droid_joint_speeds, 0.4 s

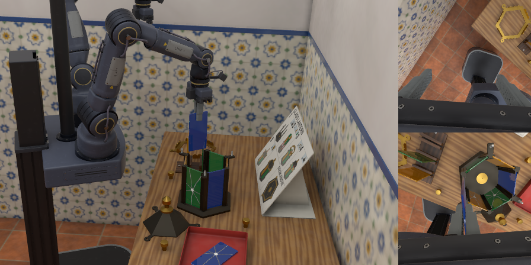R joints -17 14 -10 104 -19 66 6, 416 -219 313, 0 0 -100, 15 -99 0, 3. L joints -7 -5 -10 87 -21 96 7, 341 349 471, 0 0 -100, 22 -98 0, 110. Torso joints 577. Camera -126 -1804 1040, 30 86 -43, 95 -31 4

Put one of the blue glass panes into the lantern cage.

[0.02, 0.01, -0.01, 0.05, -0.01, -0.06, -0.01, 1.00, 0.00, 0.00, 0.00, 0.00, 0.00, 0.00, 0.00, 0.00, 0.000]
